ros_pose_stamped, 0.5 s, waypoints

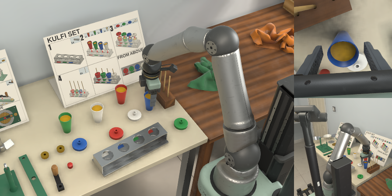R 119 -462 71, 0 0 -100, 26 97 0, 72. Base. Camera 759 550 1299, -37 -59 -72, -87 49 4
pose: {position: {x: 0.1191, y: -0.4618, z: 0.0711}, orientation: {x: -0.129, y: -0.992, z: 0.000, w: 0.000}}
gripper: {position: 0.0720}
base: {forward: 0.0000, left: 0.0000, turn_left: 0.000}

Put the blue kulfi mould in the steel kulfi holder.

gripper: {position: 0.0390}
base: {forward: -0.0002, left: 0.0000, turn_left: 0.000}
